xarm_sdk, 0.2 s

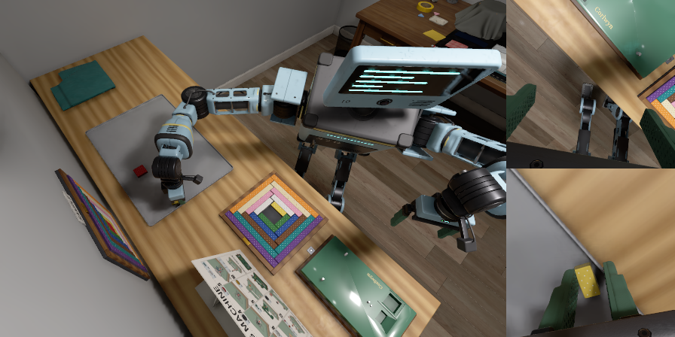R 471 -541 51, 0 1 -100, 87 50 0, 28. L 478 182 295, 0 0 -100, 0 -100 0, 110. Base. Camera 825 -191 948, -52 -12 -85, -26 96 3
right.set_servo_cartesian([471.4, -541.5, 51.5, 180.0, -0.6, 120.1])
right.set_gripper_position(214)
left.set_servo_cartesian([478.4, 182.4, 294.7, -180.0, 0.0, 0.1])
left.set_gripper_position(850)
base.move(0.0, 0.0, 0.0)

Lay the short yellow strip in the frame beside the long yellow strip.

right.set_servo_cartesian([475.4, -563.1, 43.4, 180.0, -0.6, 124.6])
left.set_servo_cartesian([478.4, 182.4, 295.0, -180.0, 0.0, 0.0])
base.move(0.1, 0.1, 0.0)
